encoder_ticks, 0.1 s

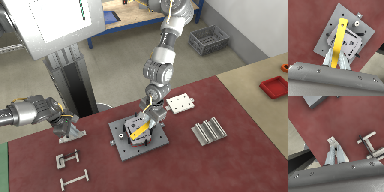R joints 80 36 -126 128 -40 -39 -69, 363 -181 30, 18 25 -95, 80 -59 -1, 9. L joints 98 9 -127 84 -45 14 -101, 567 85 106, 0 -17 -99, -100 -4 1, 21. Torso joints 854. Camera 914 -244 911, -47 40 -79, 63 78 2
2961,2460,616,3509,1592,1606,1267,9,3158,2156,601,2999,1532,2204,903,21,854

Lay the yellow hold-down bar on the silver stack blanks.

2963,2459,616,3509,1590,1606,1269,0,3147,2140,617,3017,1537,2211,765,10,854
